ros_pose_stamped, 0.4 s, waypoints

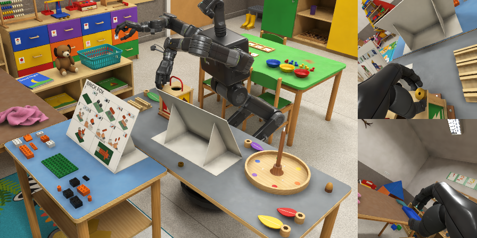R 514 -375 1070, 73 -22 -64, 61 -19 77, 26, tips 15 26 124, 24 67 126, 6 67 126, -10 41 66, -21 40 60. L 440 29 907, 1 0 -100, -76 -65 0, 27, tips 15 -26 124, 24 -68 125, 6 -68 125, -10 -40 65, -21 -39 58. Base. Camera 1269 1744 1812, -41 -76 -51, -88 47 2
right_pose: {position: {x: 0.5138, y: -0.3747, z: 1.0701}, orientation: {x: 0.729, y: 0.538, z: 0.252, w: 0.339}}
right_gripper: {position: 0.0257}
right_thumb: {thumb_x: 0.0148, thumb_y: 0.0263, thumb_z: 0.1244}
right_index: {index_x: 0.0235, index_y: 0.0671, index_z: 0.1255}
right_middle: {middle_x: 0.0058, middle_y: 0.0668, middle_z: 0.1256}
right_ring: {ring_x: -0.0101, ring_y: 0.0406, ring_z: 0.0660}
right_little: {little_x: -0.0212, little_y: 0.0395, little_z: 0.0598}
left_pose: {position: {x: 0.4403, y: 0.0286, z: 0.9067}, orientation: {x: 0.910, y: -0.416, z: 0.004, w: 0.000}}
left_gripper: {position: 0.0270}
left_thumb: {thumb_x: 0.0147, thumb_y: -0.0256, thumb_z: 0.1242}
left_index: {index_x: 0.0239, index_y: -0.0677, index_z: 0.1252}
left_middle: {middle_x: 0.0062, middle_y: -0.0675, middle_z: 0.1251}
left_ring: {ring_x: -0.0102, ring_y: -0.0401, ring_z: 0.0649}
left_little: {little_x: -0.0215, little_y: -0.0391, little_z: 0.0585}
base: {forward: 0.0000, left: 0.0000, turn_left: 0.000}

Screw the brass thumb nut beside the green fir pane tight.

right_pose: {position: {x: 0.5137, y: -0.3747, z: 1.0704}, orientation: {x: 0.729, y: 0.539, z: 0.252, w: 0.338}}
right_gripper: {position: 0.0262}
right_thumb: {thumb_x: 0.0150, thumb_y: 0.0260, thumb_z: 0.1246}
right_index: {index_x: 0.0235, index_y: 0.0671, index_z: 0.1260}
right_little: {little_x: -0.0218, little_y: 0.0393, little_z: 0.0591}
left_pose: {position: {x: 0.4394, y: 0.0284, z: 0.9061}, orientation: {x: 0.990, y: -0.144, z: -0.001, w: -0.002}}
left_gripper: {position: 0.0162}
left_thumb: {thumb_x: 0.0159, thumb_y: -0.0352, thumb_z: 0.1223}
left_index: {index_x: 0.0229, index_y: -0.0627, index_z: 0.1247}
left_middle: {middle_x: 0.0063, middle_y: -0.0620, middle_z: 0.1237}
left_ring: {ring_x: -0.0102, ring_y: -0.0403, ring_z: 0.0651}
left_little: {little_x: -0.0211, little_y: -0.0390, little_z: 0.0588}
base: {forward: 0.0000, left: 0.0002, turn_left: 0.000}
